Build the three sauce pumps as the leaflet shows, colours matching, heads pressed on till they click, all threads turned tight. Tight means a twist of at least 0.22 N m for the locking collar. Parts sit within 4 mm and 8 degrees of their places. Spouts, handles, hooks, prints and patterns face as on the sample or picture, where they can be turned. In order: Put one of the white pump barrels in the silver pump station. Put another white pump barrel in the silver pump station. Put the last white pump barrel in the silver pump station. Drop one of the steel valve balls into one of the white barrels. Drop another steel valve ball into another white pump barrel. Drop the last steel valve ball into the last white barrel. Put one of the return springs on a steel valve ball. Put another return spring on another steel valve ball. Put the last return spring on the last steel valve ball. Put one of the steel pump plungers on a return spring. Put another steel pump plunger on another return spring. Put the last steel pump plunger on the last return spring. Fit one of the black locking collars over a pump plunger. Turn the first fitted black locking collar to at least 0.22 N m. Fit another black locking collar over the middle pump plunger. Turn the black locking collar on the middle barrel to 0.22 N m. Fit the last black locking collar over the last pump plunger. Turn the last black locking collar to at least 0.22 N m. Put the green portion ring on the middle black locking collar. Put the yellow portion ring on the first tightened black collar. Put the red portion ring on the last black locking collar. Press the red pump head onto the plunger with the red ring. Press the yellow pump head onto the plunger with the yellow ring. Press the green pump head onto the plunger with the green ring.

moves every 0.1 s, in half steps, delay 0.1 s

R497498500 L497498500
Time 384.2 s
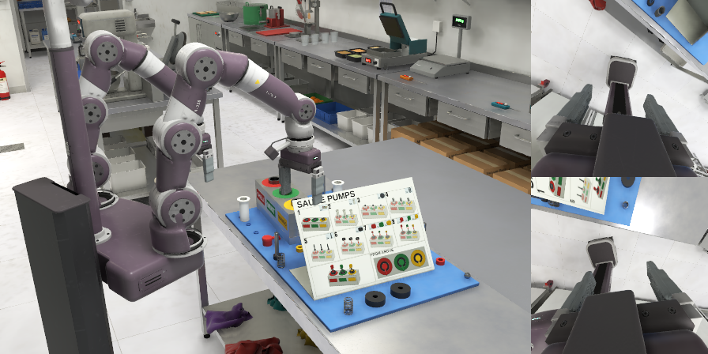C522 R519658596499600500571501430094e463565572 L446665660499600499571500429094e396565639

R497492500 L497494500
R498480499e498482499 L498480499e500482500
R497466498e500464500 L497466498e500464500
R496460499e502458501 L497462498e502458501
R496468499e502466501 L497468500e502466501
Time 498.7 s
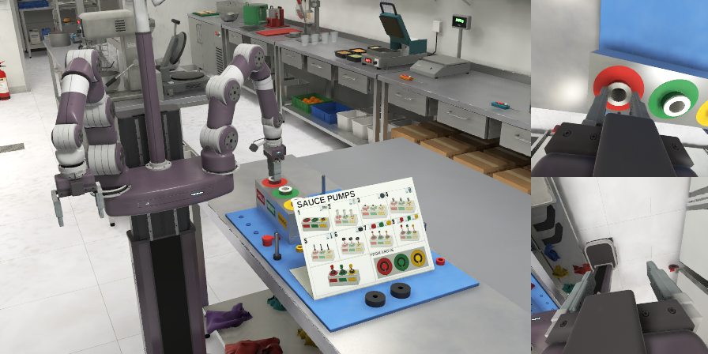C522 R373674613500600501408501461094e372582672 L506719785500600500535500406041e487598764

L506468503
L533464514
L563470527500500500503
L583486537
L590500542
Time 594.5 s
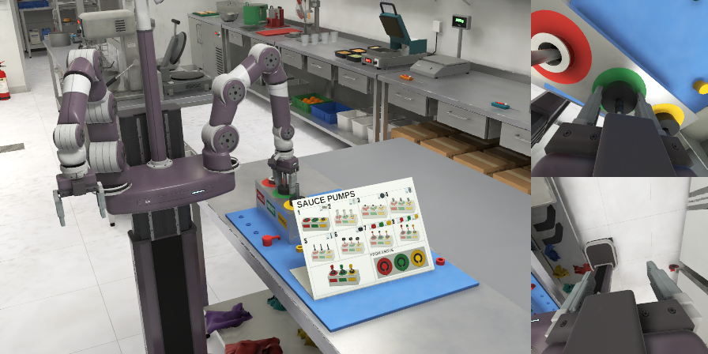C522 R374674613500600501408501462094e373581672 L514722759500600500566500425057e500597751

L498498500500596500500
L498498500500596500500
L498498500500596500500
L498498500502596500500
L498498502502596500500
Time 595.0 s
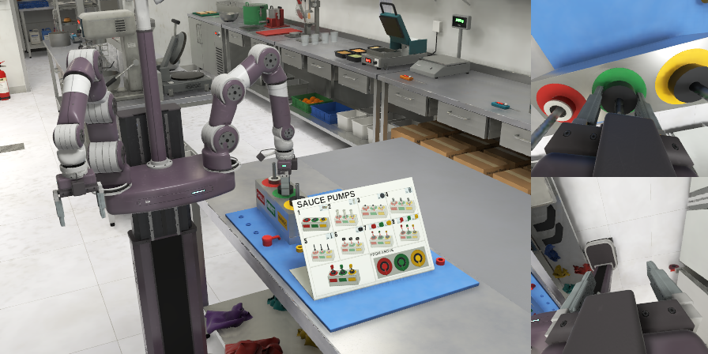C522 R374675613500600501408501462094e373581672 L515722759500600499482499402057e500597751

L498498502502596500500
L498498502502596500500
L498498502502596500500
L498498502502596500500
L498498502502596500500
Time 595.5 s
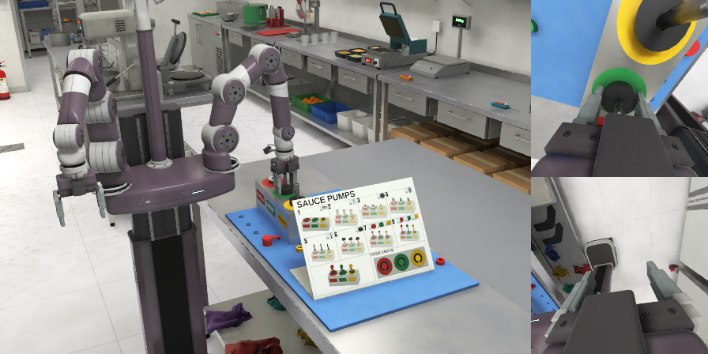C522 R374675613500600501408501462094e373581672 L514723758499600500411499454057e500597751

L498498502500596500500
L500498502500584500500
L500498502500566500500
L500498502500548500500
L500498502500534500500
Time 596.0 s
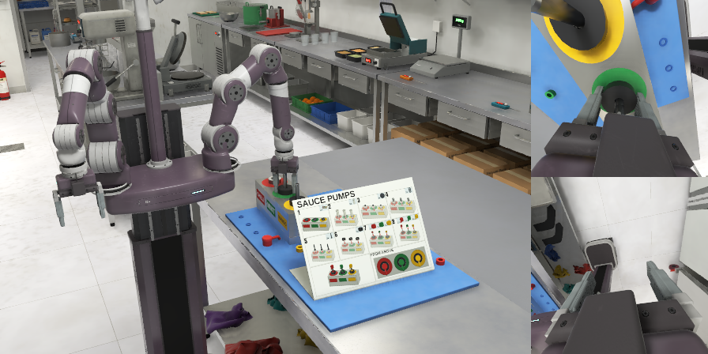C522 R374675613500600501408501462094e373581672 L514723758499600500404500528057e501597752

L500498502500522500500
hold
hold
L500498502500500500500
hold
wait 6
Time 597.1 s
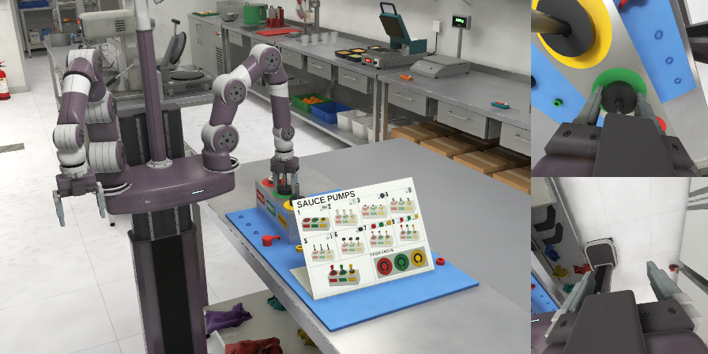C522 R374675613500600501408501462094e373581672 L514723758499600499408500538057e501597752

hold
L500498502500502500517
hold
L500498502500504498500
hold
L498494500500502500500
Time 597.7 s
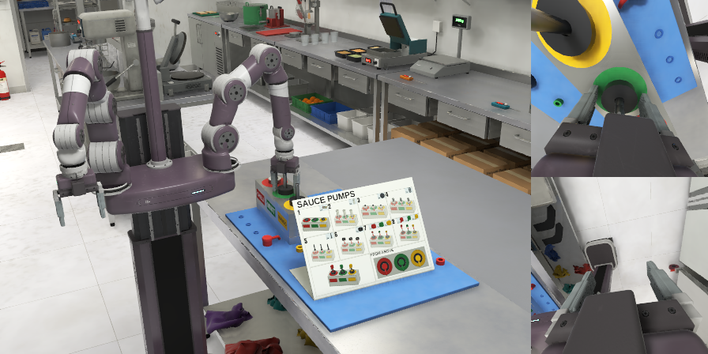C522 R374674613500600501408501462094e373581672 L514723759500600500408500539074e500597752

L498478498
L498454500
L498428500
L502412498502496500500
L516408498500486500500
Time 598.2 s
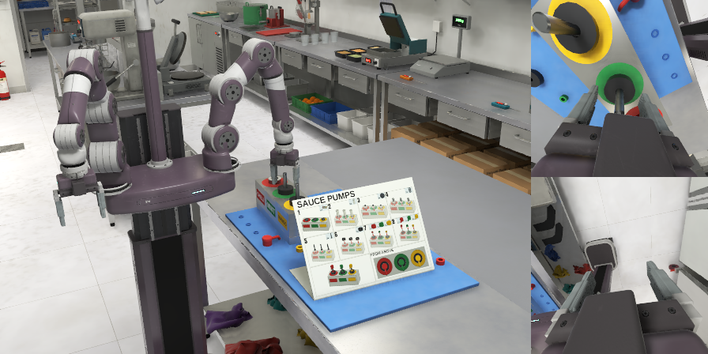C522 R374674613500600501408500462094e373581672 L514713759500600500408500540074e493590748

L539422496500472500503
L573462494500456502500
L598500490498446502505
L604528489498442500500
L600546486500442498504
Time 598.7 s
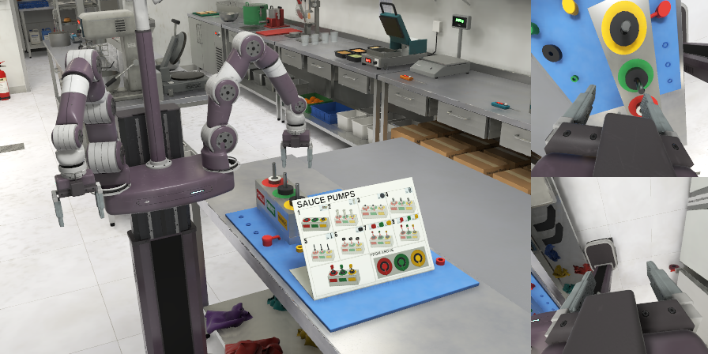C522 R373675613500600501408501462094e373581672 L528699757499600500401499511082e490586742

L592556486500442498500
L586562485498442498503
L584564487498440498500
L584566487500440496500
L584568487500442496500
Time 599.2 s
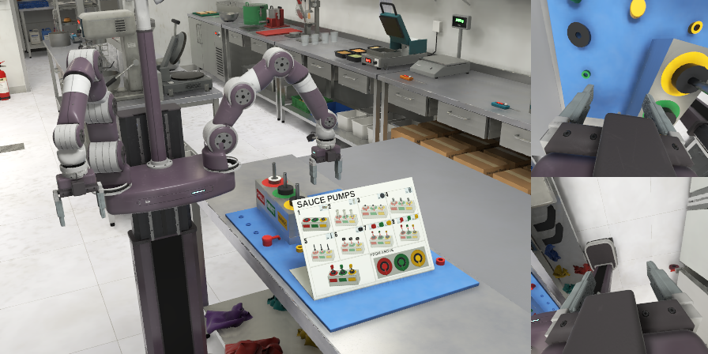C522 R374675613500600501408501462094e373581672 L553714754498600500409499458089e513601744

L582568487500442498500
L582568487500442498500
L582568489500442496500
L575566490500442496500
L567558491500444498500
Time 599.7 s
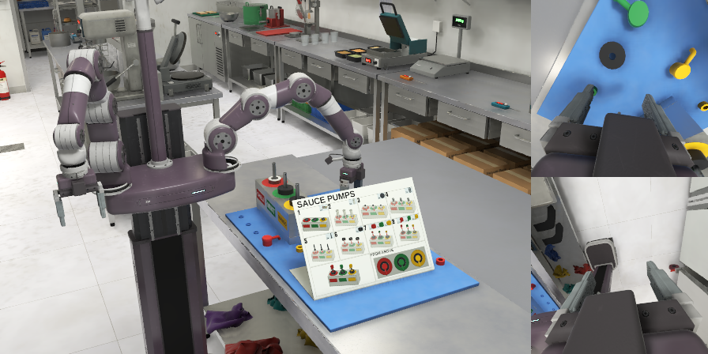C522 R374674613500600501408501462094e373581672 L576732750498600501444500417089e530624742

L551542493498456498500
L531528495498470496500
L512512497500484496500
hold
hold
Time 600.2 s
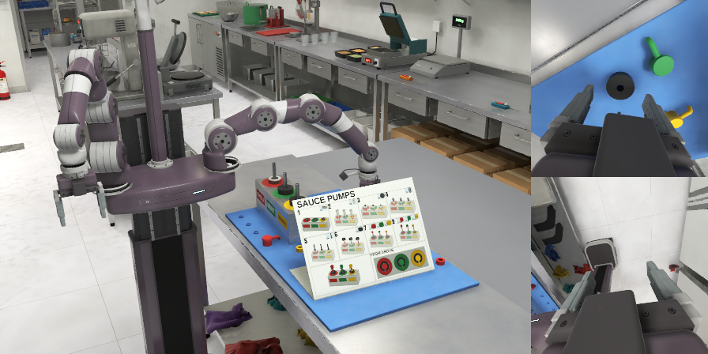C522 R374675613500600501408501462094e373581672 L588742748499600500476500403089e536639741

L498500502
L498504502
L498512500
L496524498
L496536498
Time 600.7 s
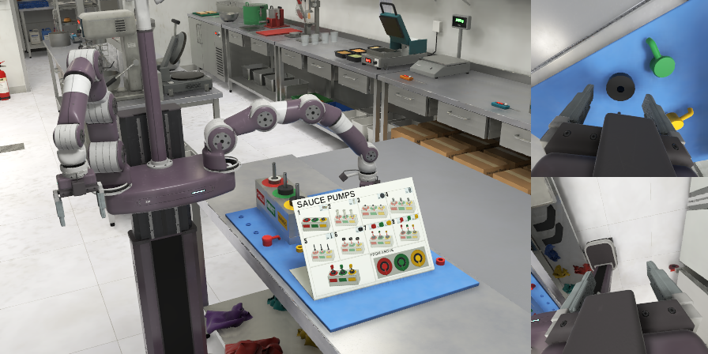C522 R374675613500600501408501462094e373581672 L588744749500600500476500403089e536640741

L496540498
L496534500
L496522500
L498508502
hold
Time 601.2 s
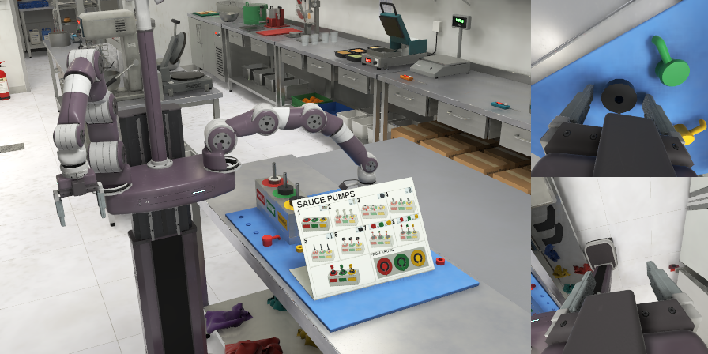C522 R374675613500600501408501462094e373581672 L588753748499600500476500403089e538648741

hold
L498498500500500500460
L498498500500500500460
L498498500500500500466
hold
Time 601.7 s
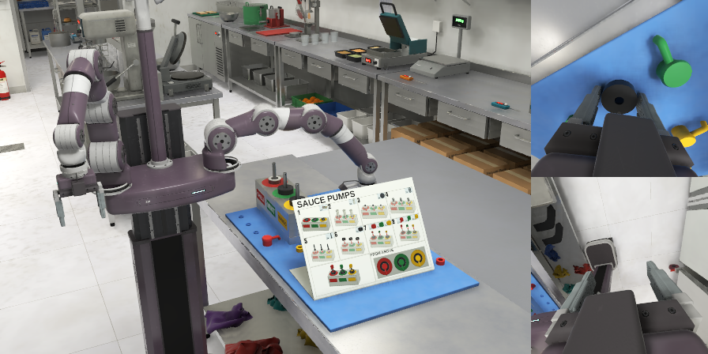C522 R374675613500600501408501462094e373581672 L588753748499600500476500403058e538648741

hold
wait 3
L498486500
L498476502500498500500
L489464505500484500500
L479456508500468500500
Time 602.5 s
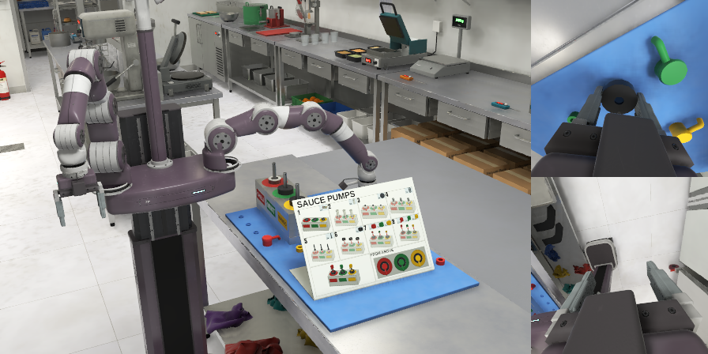C522 R374675613500600501408501462094e373581672 L588750748499600500478500402058e537646741

L464450514500450500500
L454448521498434500500
L447450525498428502500
L445452526500426502500
L445454526500426502500
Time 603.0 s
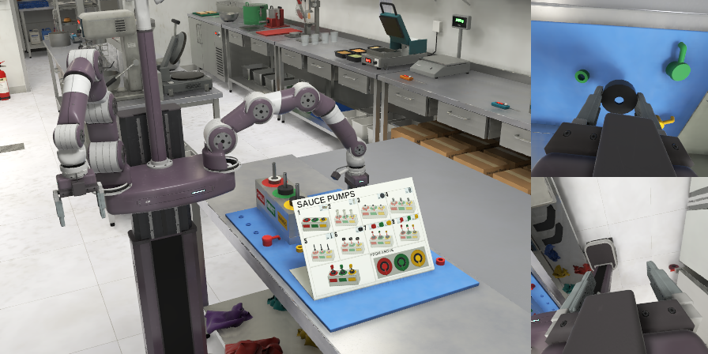C522 R374675613500600501408501462094e373581672 L577737753500600500533500406058e532630744

L443456526500426500500
L441456528500426500500
L441456528498426502500
L441456528498426502500
L441458526500426502500
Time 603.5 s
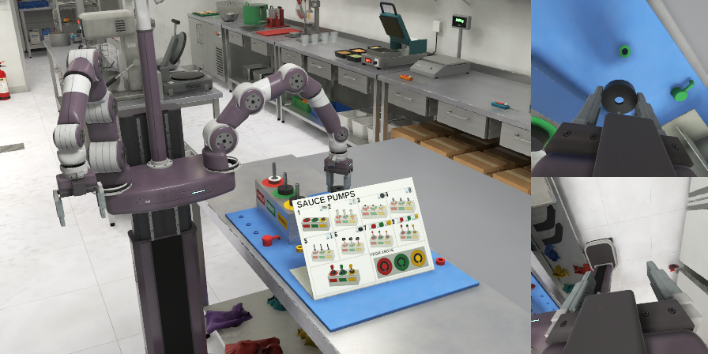C522 R374675613500600501408501462094e373581672 L562726761500600499586500449058e522614749

L441458526500426500500
L439458526500426500500
L439458526500426502500
L441458526500426502500
L441460526500426502500
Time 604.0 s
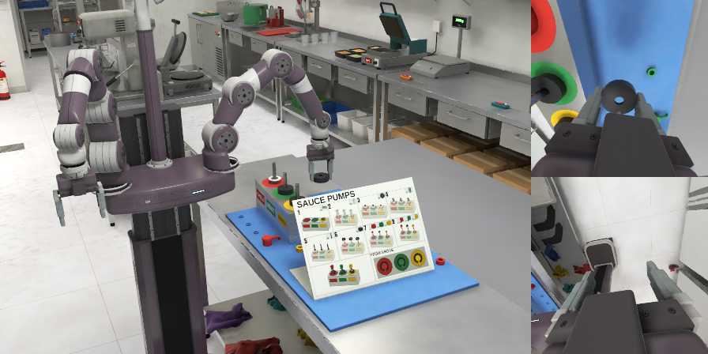C522 R374675613500600501408501462094e373581672 L546715768501600500599500516058e510602752

L439460526500424502500
L439460526500424502500
L439460526500426500500
L439462528500426500500
L439464528500426502500
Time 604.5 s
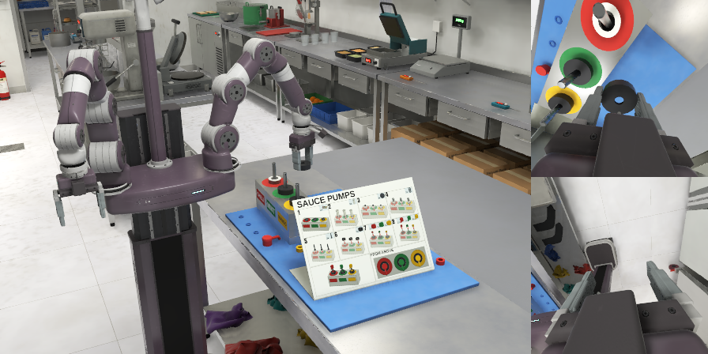C522 R374674613500600501408501462094e373581672 L531704775501600500565500576058e496592752

L437466526500426502500
L435468525500426502500
L435474527500426502500
L435482527500426502500
L441496522502426502500
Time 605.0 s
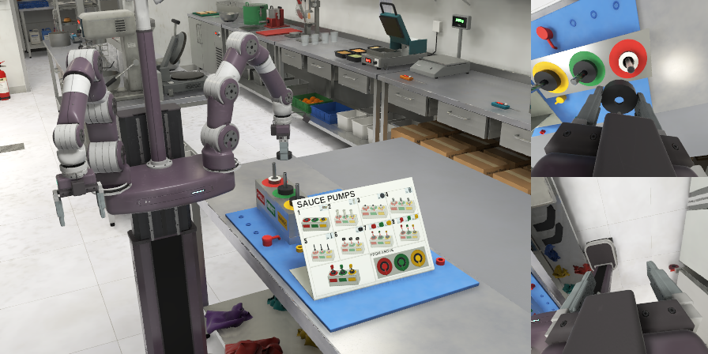C522 R374675613500600501408501462094e373581672 L514696782501600499501501600058e482586751

L452506517502428502500
L471512511500442502500e495500514
L485514506500458500500e506502515
L494510503500476500500
hold
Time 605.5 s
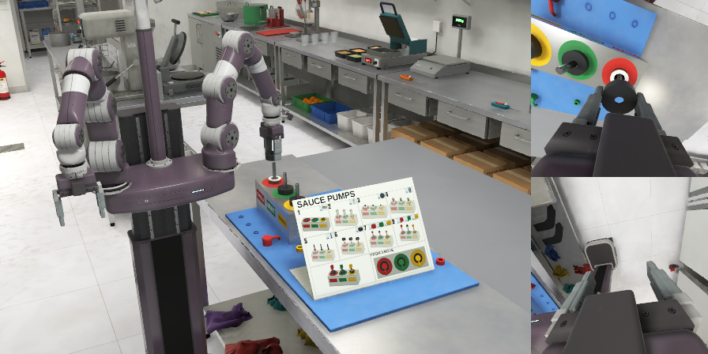C522 R374674613500600501408501462094e373581672 L505699785500600500450500587058e479585754

hold
hold
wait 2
L500500498
L500500496
hold
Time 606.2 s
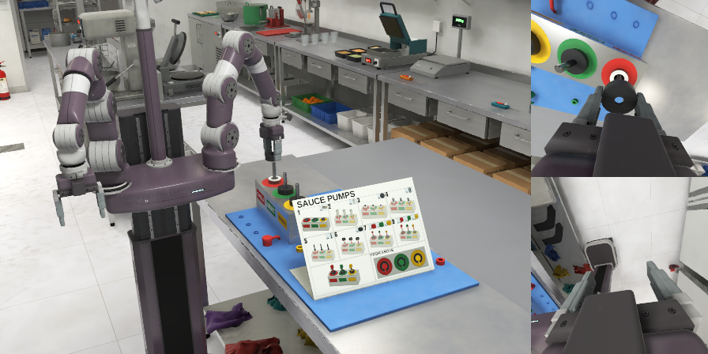C522 R374674613500600501408501462094e373581672 L505699785500600500449500586058e479585754

hold
hold
L502508502
L504518502
L504520502
L502518500
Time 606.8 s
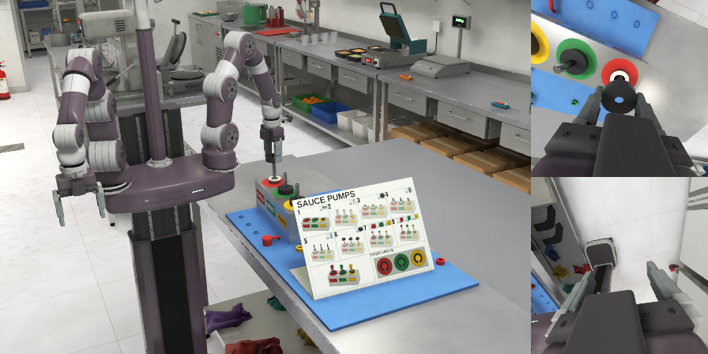C522 R374675613500600501408501462094e373581672 L505701785500600499449501586058e480586755

L500520498
L500522500
L500530500
L498538500
L498542500
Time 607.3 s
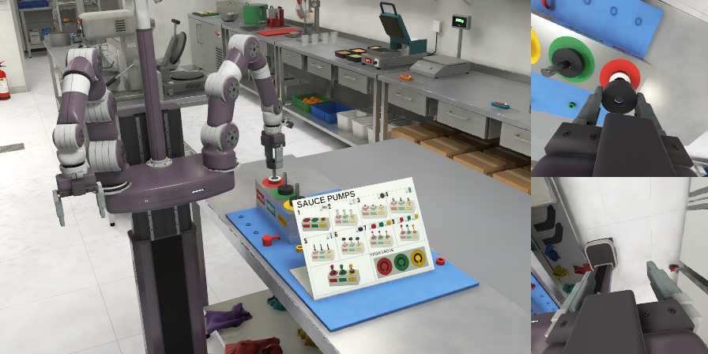C522 R374675613500600501408501462094e373581672 L505708786500600499449500586058e484590760

L500540498
L500534498
L498524498
L498512498
hold
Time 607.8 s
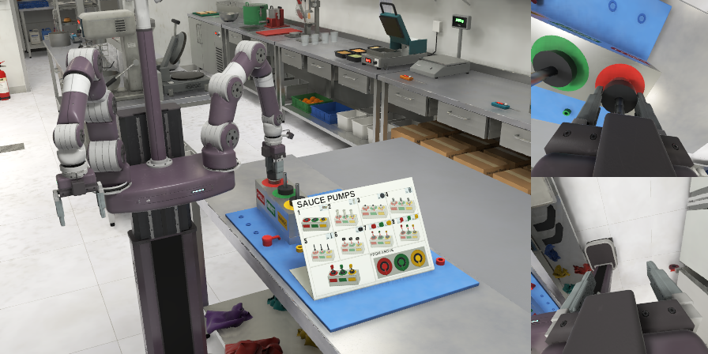C522 R374674613500600501408501462094e373581672 L505718786500600499449500586058e489596766

hold
L498502500
L498506502
L498510500
L498510500
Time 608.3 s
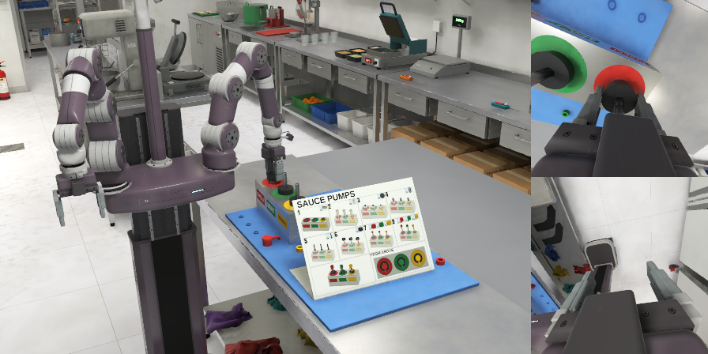C522 R374674613500600501408501462094e373581672 L505720786500600500449500586058e489597766

L500506500
L498502500502508500500
L498502500502544500500
L498504500502584500500
L498504500502602500500
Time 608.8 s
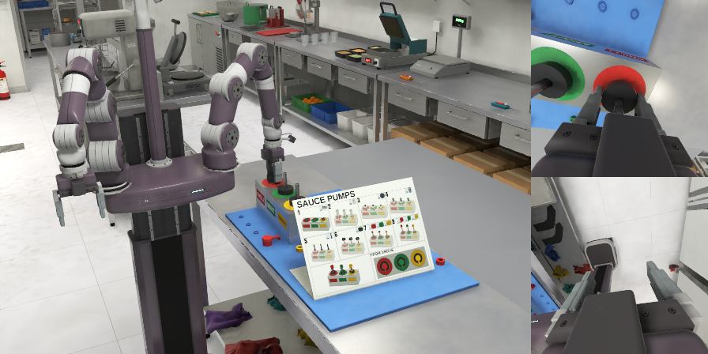C522 R374675613500600501408501462094e373581672 L505721786500600499470501595058e490598767

L498504500502606500500
L498504500502608500500
L498504500502608500500
L498504502502608500500
L500504502502606500500
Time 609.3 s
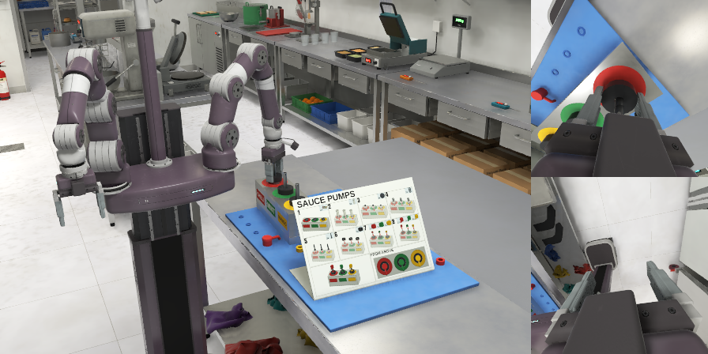C522 R374675613500600501408501462094e373581672 L505721786500600499563501577058e490598767

L500504502502606500500
L500504502502608500500
L500504502502608500500
L500504502502608500500
L500504502502606500500
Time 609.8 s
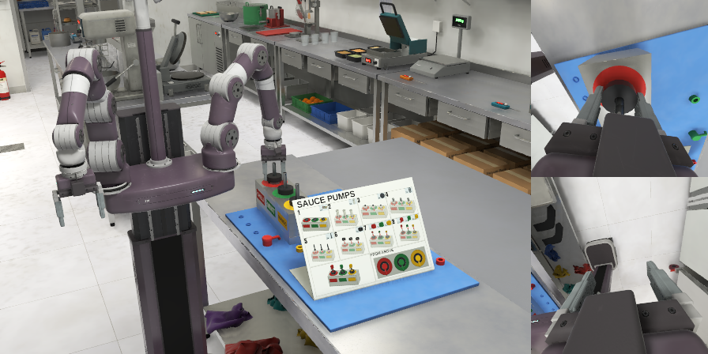C522 R374675613500600501408501462094e373581672 L505721785500600500599500489058e490598767

L500504502502606500500
L500504502502606500500
L502504502500606500500
L502504502500608500500
L502504500502608500500
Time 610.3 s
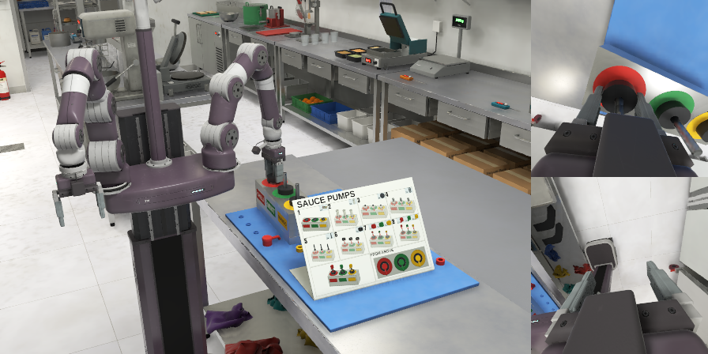C522 R374675613500600501408501462094e373581672 L505721786500600500545500411058e490598768

L502504500502606500500
L502504500502606500500
L502504500502608500500
L502504500502606500500
L502504500502606500500
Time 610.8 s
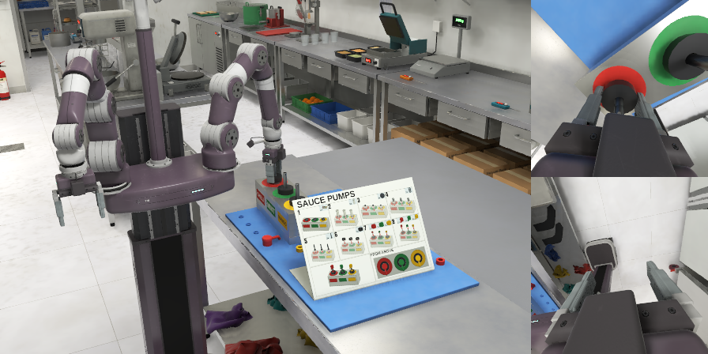C522 R374675613500600501408501462094e373581672 L505721786500600500448500414058e490598768

L502504500502606500500
L500504500502608500500
L500504498502608500500
L500504498502606500500
L500504498500600500500
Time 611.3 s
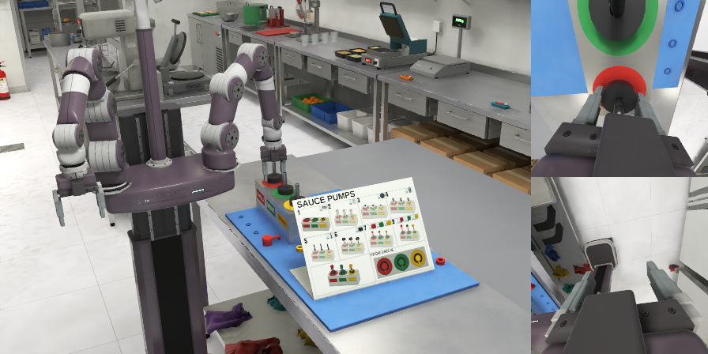C522 R374675613500600501408501462094e373581672 L505721786500600500400500497058e490598768

L500502498500564500500
hold
hold
hold
L500498500
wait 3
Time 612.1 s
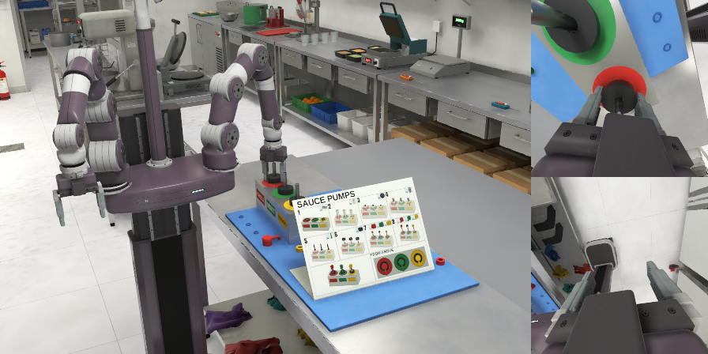C522 R374674613500600501408501462094e373581672 L505721786500600500406500534058e490598768

L500500500500500500514
hold
hold
L498498498
L498498498500484500500
L498500498500444500500
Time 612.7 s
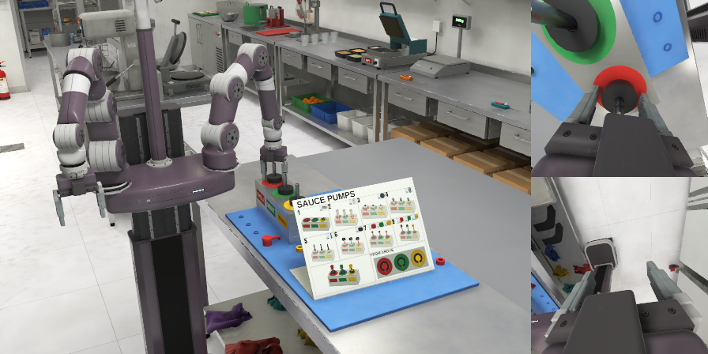C522 R374674613500600501408501462094e373581672 L505721786500600500406500534072e490599768

L498502498500410500500
L500502498500398500500
L500500500500398500500
L500498500500396500500
L498498500500396498500
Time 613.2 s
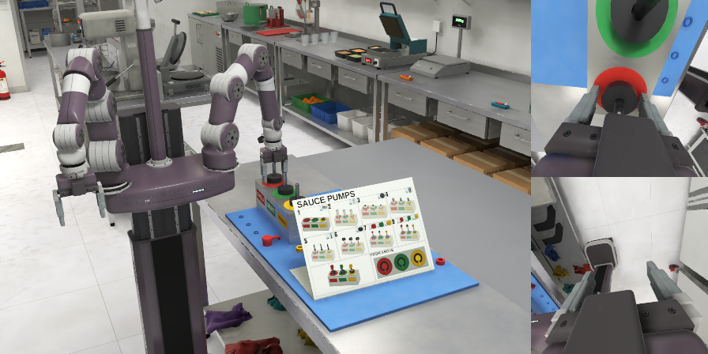C522 R374674613500600501408501462094e373581672 L505722786500600500409500459072e490599768

L498500498500396498500
L500498498500396500500
L500498500500396500500
L500498500500398500500
L500500500498398498500
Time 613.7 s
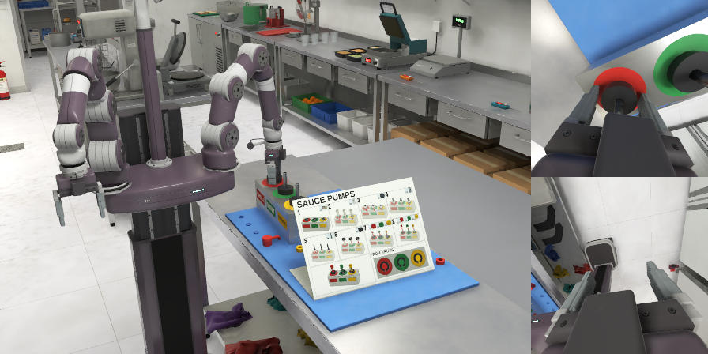C522 R374674613500600501408501462094e373581672 L505722786500600500484500401072e490599768

L498500500498396498500
L498498498500396500500
L498498498500396500500
L500498498500396500500
L500500500500396500500
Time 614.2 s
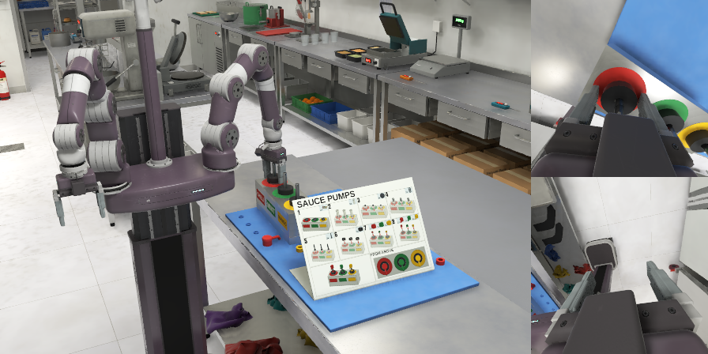C522 R374674613500600501408501462094e373581672 L505722786500600500573500431072e490599768

L500500500500396498500
L498498498500396498500
L498498498498396500500
L498498498498414500500
L500500500500454500500
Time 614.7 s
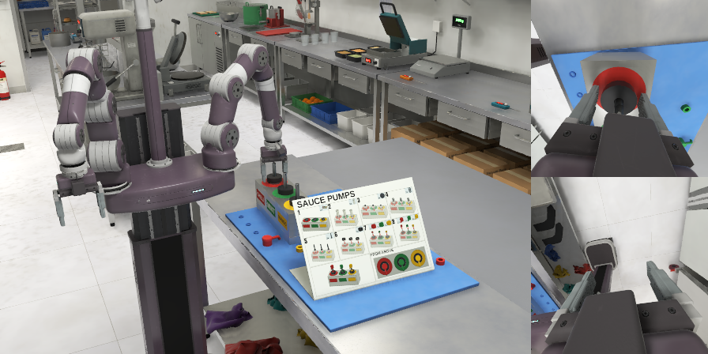C522 R374674613500600501408501462094e373581672 L505722786500600500597500523072e490599767

L500500500
L500498500500498498500
L498498500500500498478
hold
hold
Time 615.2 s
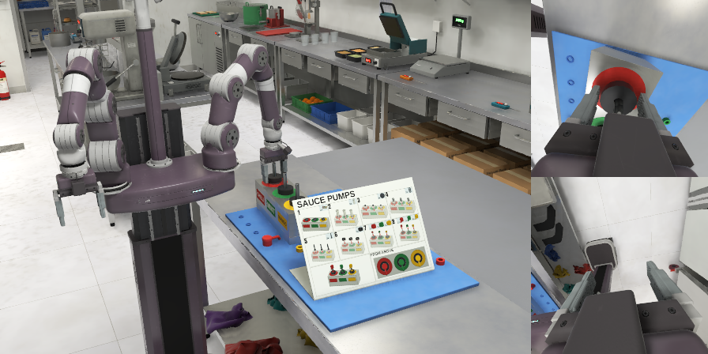C522 R374674613500600501408501462094e373581672 L505722786500600500590500543058e490599768

hold
L500498500502504500500
L500498500502536500500
L500498500500576500500
L500500500500598500500
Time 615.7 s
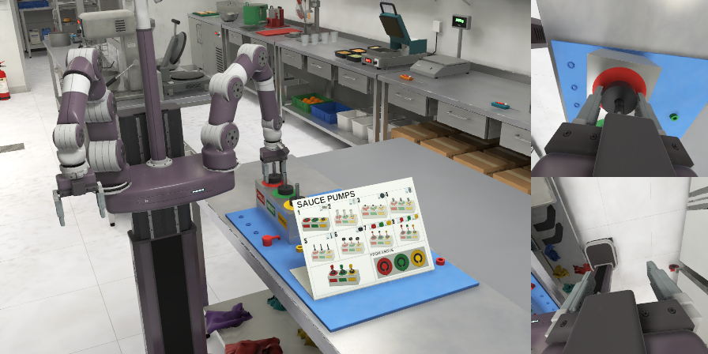C522 R374674613500600501408501462094e373581672 L505722786500600500597500525058e490599768

L500500500502604500500
L500500500502604500500
L500500500502602500500
L500500500502604500500
L500500500502604500500
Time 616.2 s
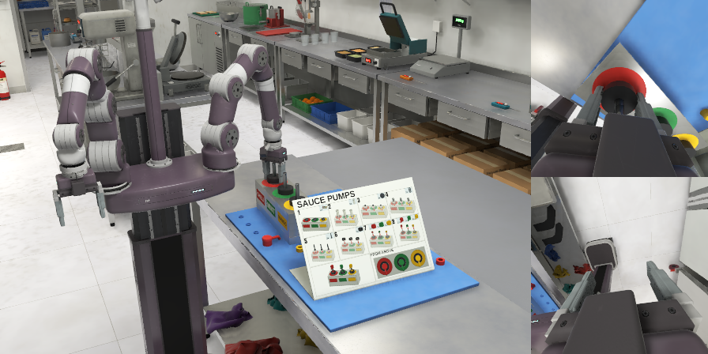C522 R374674613500600501408501462094e373581672 L505722786500600500575500434058e490599768

L500500500502604500500
L500500500502604500500
L500500500502604500500
L500500500502604500500
L500500500502604500500
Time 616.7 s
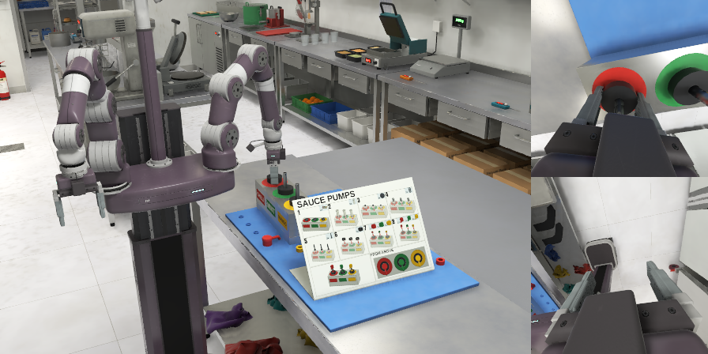C522 R374674613500600501408501462094e373581672 L505722786500600499486499401058e490599768

L500500500502604500500
L500500500502604500500
L500500500502602500500
L500500500502604500500
L500500500502604498500
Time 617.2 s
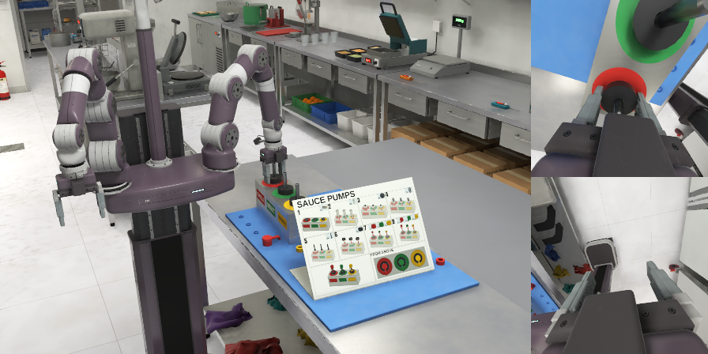C522 R374675613500600501408501462094e373581672 L505722786500600499410499456058e490600768

L500500500502604498500
L500500500502602498500
L500498500502568498500
L500498500502526498500
hold
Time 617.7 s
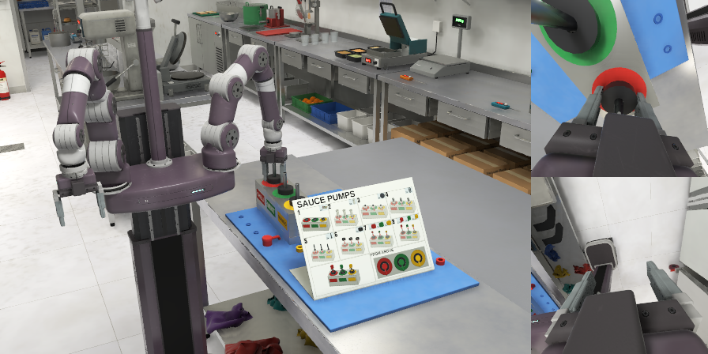C522 R374675613500600501408501462094e373581672 L505723786499600500406499533058e490600768

hold
L500498500500500498514
hold
hold
hold
